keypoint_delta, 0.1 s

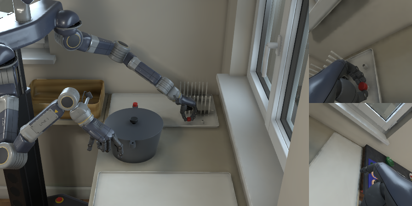R -171 950 1248, 0 100 0, 96 0 -26, 96, tips 15 -13 123, 24 106 124, 6 106 125, -10 40 66, -21 39 60. L 181 1170 1810, 7 100 2, -94 7 -34, 17, tips 15 -30 125, 24 -61 126, 6 -63 126, -10 -40 66, -21 -39 59. Base. Camera 1206, 0 51 86, 100 -1 0

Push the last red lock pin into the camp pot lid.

R500500500t500500500i500500500m500500500r500500500l500500500 L500500500517499506484502494t502485495i499505498m499509497r500500498l500500498
